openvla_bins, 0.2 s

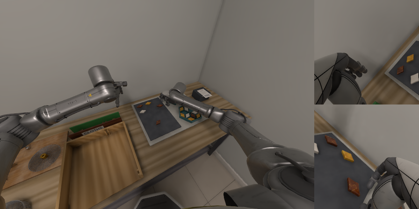R 59 -10 876, -2 70 71, -60 -58 55, 20, tips 16 25 122, 17 76 123, 7 47 80, -11 43 71. L -230 -38 643, 0 72 69, 18 68 -71, 104, tips 9 10 133, 25 -112 135, 6 -113 135, -11 -113 131. Camera 657, 0 -72 -69

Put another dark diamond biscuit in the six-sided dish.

107 131 132 124 126 121 49 128 128 128 128 128 128 128 128 128 128 128 128 128 128 128 128 128 128 255 128 128 128 128 128 128 128 128 128 128 128 128
